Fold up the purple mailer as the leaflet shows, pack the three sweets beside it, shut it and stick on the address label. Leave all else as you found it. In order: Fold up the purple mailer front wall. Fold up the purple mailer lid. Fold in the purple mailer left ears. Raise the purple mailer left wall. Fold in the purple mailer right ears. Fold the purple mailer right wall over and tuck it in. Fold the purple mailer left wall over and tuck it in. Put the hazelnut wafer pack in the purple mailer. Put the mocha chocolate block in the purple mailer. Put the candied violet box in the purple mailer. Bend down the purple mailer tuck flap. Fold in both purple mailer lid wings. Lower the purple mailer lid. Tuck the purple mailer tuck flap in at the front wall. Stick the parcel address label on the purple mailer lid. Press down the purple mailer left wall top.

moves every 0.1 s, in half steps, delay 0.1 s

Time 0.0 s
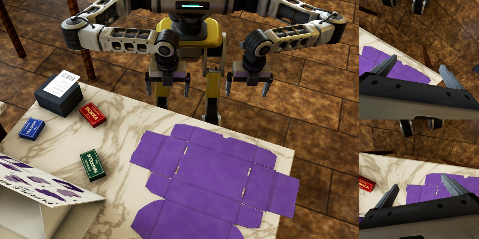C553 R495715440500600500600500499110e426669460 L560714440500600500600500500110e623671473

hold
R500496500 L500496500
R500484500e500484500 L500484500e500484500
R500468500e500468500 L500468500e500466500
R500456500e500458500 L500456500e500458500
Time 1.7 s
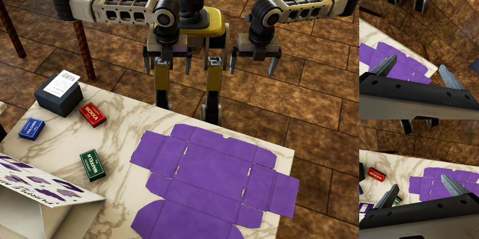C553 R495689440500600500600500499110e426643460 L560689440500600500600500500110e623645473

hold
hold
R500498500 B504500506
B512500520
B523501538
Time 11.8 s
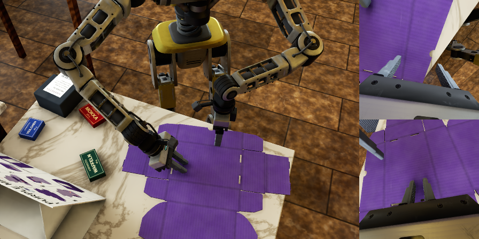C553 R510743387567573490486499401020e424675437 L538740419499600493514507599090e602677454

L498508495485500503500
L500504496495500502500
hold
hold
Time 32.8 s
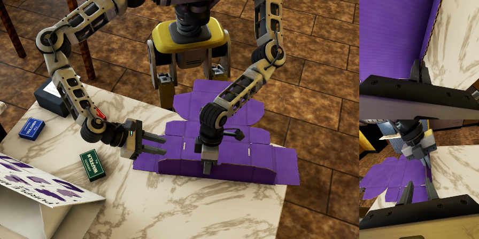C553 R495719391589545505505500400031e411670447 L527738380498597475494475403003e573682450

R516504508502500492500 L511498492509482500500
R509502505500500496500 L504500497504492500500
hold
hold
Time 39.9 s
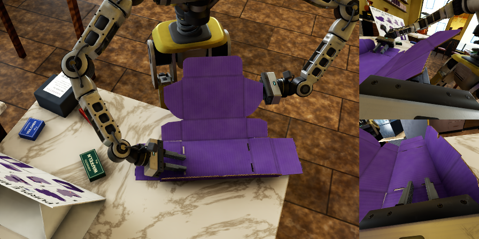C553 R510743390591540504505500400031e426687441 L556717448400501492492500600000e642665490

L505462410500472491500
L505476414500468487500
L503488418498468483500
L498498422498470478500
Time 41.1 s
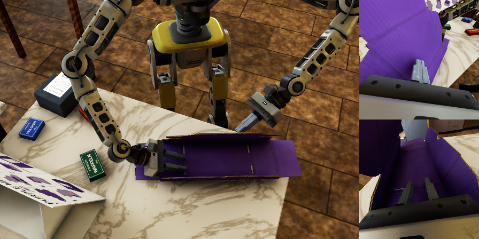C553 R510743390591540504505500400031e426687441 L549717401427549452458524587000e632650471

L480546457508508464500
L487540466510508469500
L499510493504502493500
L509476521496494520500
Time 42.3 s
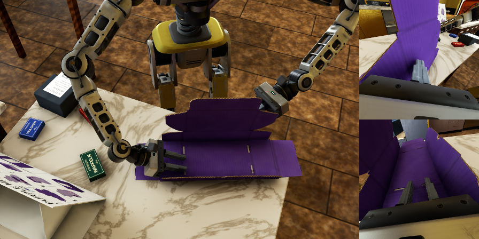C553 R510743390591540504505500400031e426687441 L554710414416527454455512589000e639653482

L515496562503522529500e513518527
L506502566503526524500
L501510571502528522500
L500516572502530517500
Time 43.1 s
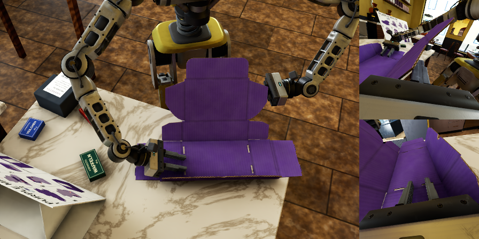C553 R510743390591540504505500400031e426687441 L560714445400500492492500600000e642660487

L595506512500502500500
L588502504
L557500499
L526500498
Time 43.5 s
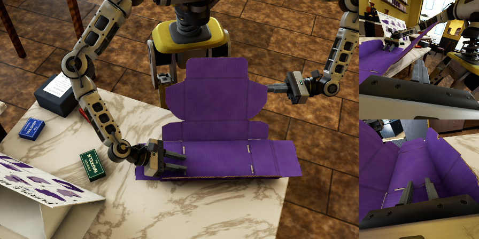C553 R510743390591540504505500400031e426687441 L578716449400500494494500600000e645658494

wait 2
L500502496
hold
R498522504 L503502486500496500500e498496492
R498494504e488480498 L510500435500476496500
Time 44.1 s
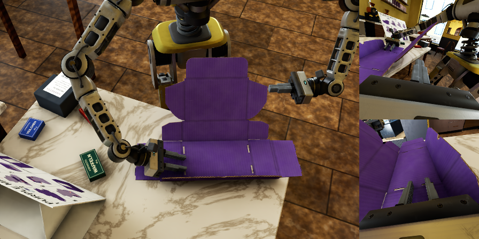C553 R510743390591540504505500400031e426687441 L581716449400500494494500600000e645658494

R498466504504504509486e475460496 L518500381500452491500
R500448496518514509500 L521498357503440490500
R501456494531520514490 L525498355509436491500
R502472492536524517500 L528500358520434492500
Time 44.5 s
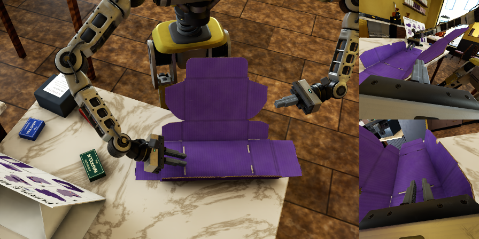C553 R510737390589545503500506400017e422680441 L584715427407505465465500594000e644658493

R502480492536526517495 L529502368526434493500
R502482492537526515500 L528508388533438497500
R503482490539526516500 L525516409540442501500
R503482490537524515500 L522522437543448505500
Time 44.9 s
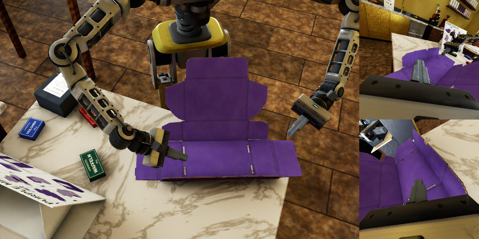C553 R510731388583555500479532408000e421672438 L590716399433519428426488566000e643658490

R503480490534522513500 L519526460546456506500
R502480492535524514500 L511528483552464509500e500538513
R505478491536524517500 L504530502557470512500e499544515
R505478491536524517500 L498528521562476515500e498518504
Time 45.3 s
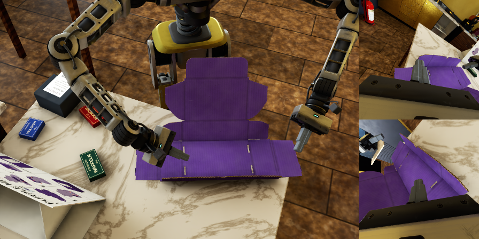C553 R511727386577564502459552425000e423664434 L594721389457544421411466529000e643663490

R502480492537526515500 L483522541565484519500e498486487
R501482494537526515500 L464510560564494520500
R503482495539526516500 L453500577566502521500
R505484496537524515500 L447484587563510522500
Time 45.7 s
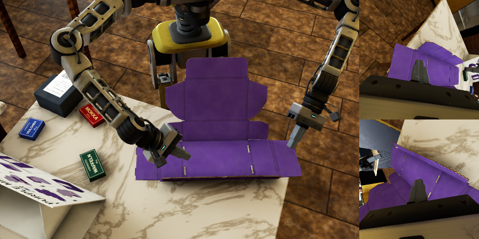C553 R511722384569572507440563451000e428656430 L590725397458571444415448497000e642663490

R502486496535524516500 L444468593558518524500
R499490497526518511500 L457468572543518518500
R501494498513510505500 L479482539522510509500
R500498500505504503500 L492496514509504505500
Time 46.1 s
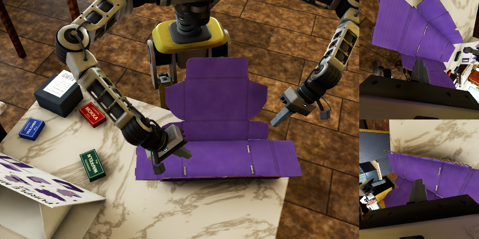C553 R512719384563576515427565479000e433652427 L579720415442579481423439481000e642660489

L498500504
hold
hold
B501500498
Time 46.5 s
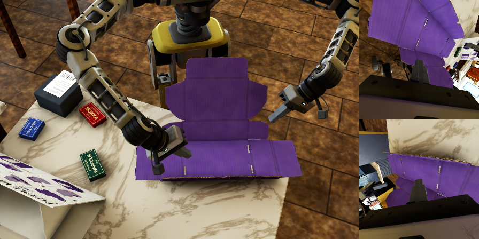C553 R512718384562577516425564481000e433651426 L578719417440579485424438480000e642660489

B509500488
B521499471
R497504496 B533499454
L496502495 B540498445
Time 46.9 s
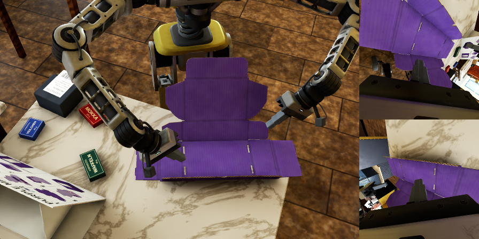C553 R505718379563577512424564486000e431651426 L573719408439579488423438485000e642660479

B540498446
B533499456
L502500501 B521500472
hold
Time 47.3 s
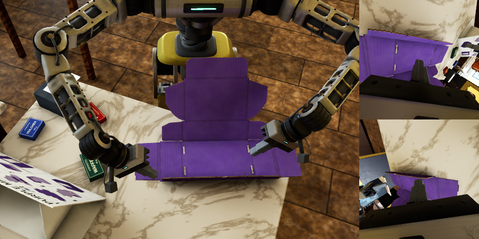C553 R486719366564577502423564497000e420652424 L558719384438579498421438497000e637660444

R504498502 L504498505
hold
hold
hold
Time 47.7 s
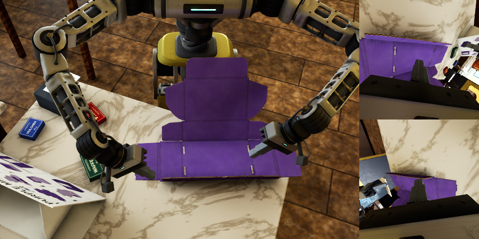C553 R486719366564577502423564498000e419652424 L558719384438579498421438497000e636660440

hold
R499522497 L484534530
R499544493 L469568558
R502552492 L464580563
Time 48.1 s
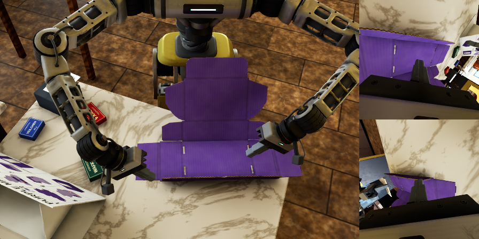C553 R486722365564577502423564498000e419653424 L556724389438579498421438497000e636661441

R502550492 L469576554
R502550492 L481570535
R504548493 L492560514
R522540496 L499546502
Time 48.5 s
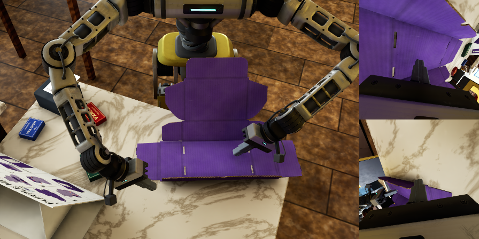C553 R487733363564577502423564498000e423660422 L550740398438579498421438497000e635668441

R542532502 L500532500
R552526509 L502522501
R545522517
R522508535501500498500
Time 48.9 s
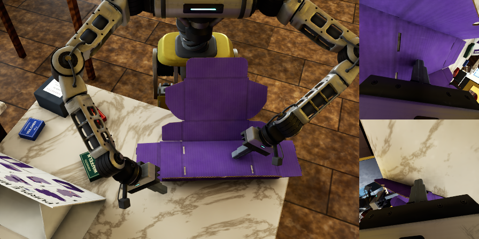C553 R496740365564577502423564498000e428664419 L550744398437578497422437498000e634671441

R503496554500500496500
R501488562499502493500
R516484560500502491500
R535486550501506489500e479484514
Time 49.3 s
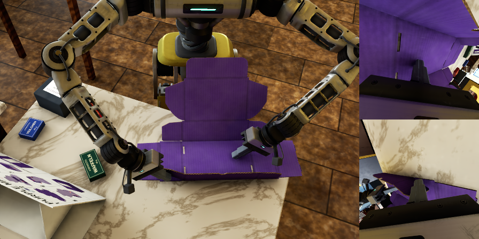C553 R498739377567574501426567498000e422663423 L550744398437578498422437498000e634671441

R550490538501508489500e498488499
R561494521501510494500e516496486
R566500503502512496500e531494476
R562508481501512498500e543504471
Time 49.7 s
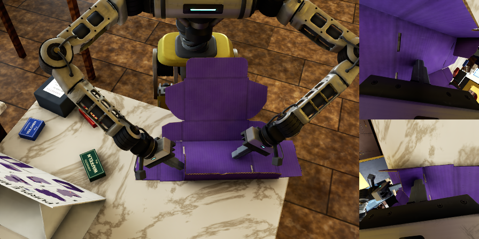C553 R509737384571570496430571503000e420660423 L550744398437578498422437498000e634671441

R549510472501508498500e541506474
R492498494500498500500e496500503
R434482522499488502500
R404486535500486504500
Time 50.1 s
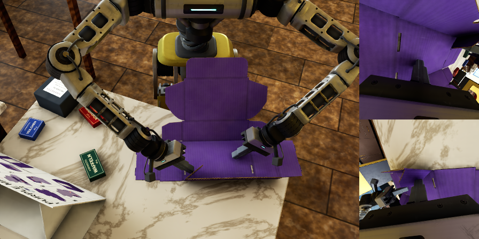C553 R512737382571570495430571505000e426660420 L550744398437578498422437498000e634671441

R403498541502486505500
R412506555501490507500
R423508572502494505500
R436506582501494503500
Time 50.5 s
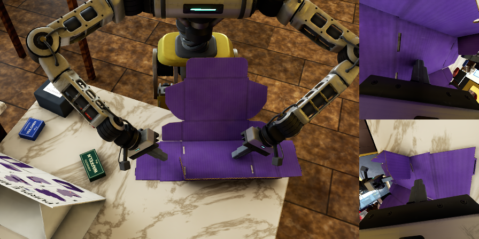C553 R492736393568573500427568499000e411658432 L550744398437578498422437498000e634671441

R452502586500494500500
R477498590500494496500
R502496594503492490500
R513496595504492488500
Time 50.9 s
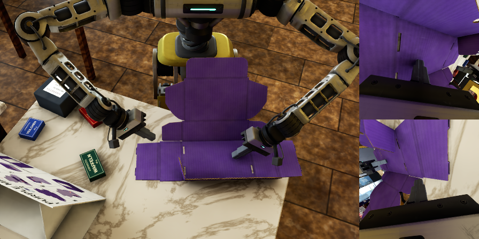C553 R484736413570572503429570496000e400656447 L550744398437578497422437498000e634671441

R519498587501492489500
R534512555
R549524515501498498500
R547528489
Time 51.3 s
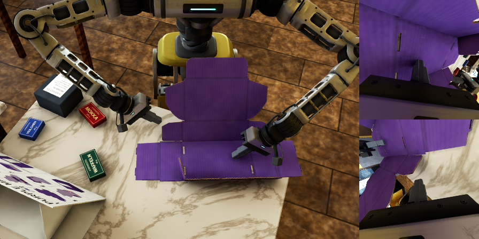C553 R490737428574567507433574493000e397658454 L550744398437578497422437498000e634671441

R535522473
R513508455
R498496440
R503486434501498503500
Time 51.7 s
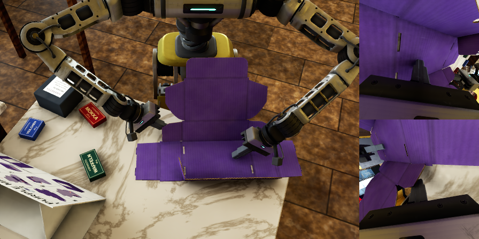C553 R495740421574567507433574493000e402661444 L550744398437578497422437498000e634671441

R519478438500494504500
R540478451500486504500
R553482465499480502500
R561492483499478502500
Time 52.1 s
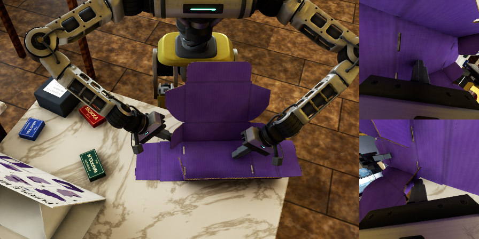C553 R501736410571569513432572488000e408661436 L550744398437578497422437498000e634671441

R564502498499478502500
R561512517500478500500
R548518525500482500500
R502500508500500500500
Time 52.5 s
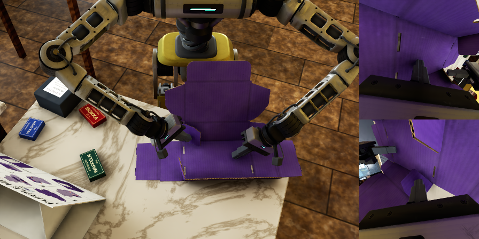C553 R513736410568570523434572477000e419663425 L550744398437578498422437498000e634671441

R457478482500518500500
R429480476500526500500
R425496476501528503500
R440506464499524511500
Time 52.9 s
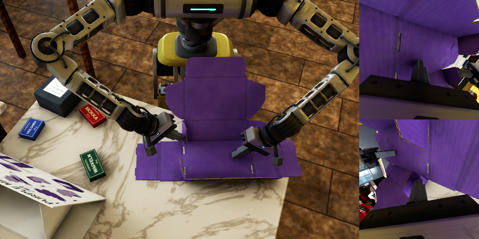C553 R505734409570570515432571485000e414660429 L550744398437578497422437498000e634671441

R457510448499520520500
R468512440498518521500e516462479
R474512446499516520500e523466474
R483508464499510515500e516480483
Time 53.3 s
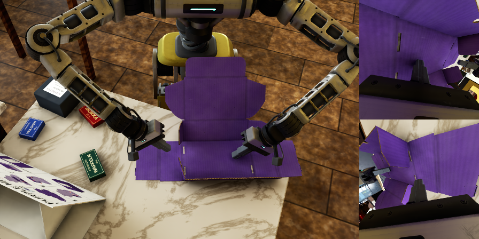C553 R496736398561579504421562495000e411654431 L550744398437578497422437498000e634671441

R491504482
R498502495501502503500
hold
hold
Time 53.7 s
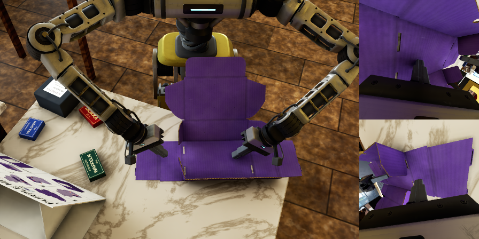C553 R494736395557582502418557498000e413652429 L550744398437578497422437498000e634671441

hold
hold
hold
R502502496
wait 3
R483498498500500513516e500484500
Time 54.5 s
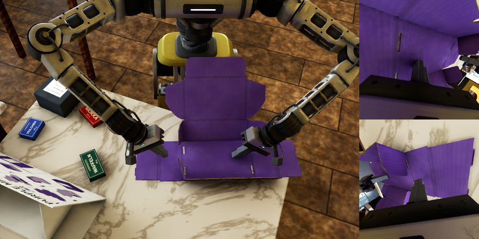C553 R494736394557582502418557498000e414652428 L550744398437578497422437498000e634671441

R468492497499500527531e504472497
R465492497499500531500e507472495
R467496498501500532525e512478490
R470502497501498532500e513488489
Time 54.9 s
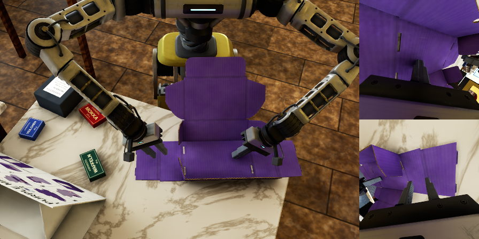C553 R489735394544590501410544497031e414647428 L550744398437578497422437498000e634671441

R471506496498498533526e513496489
R472512497498500533500e520500483
R477514497499500531508e521504482
R483526498500500525500
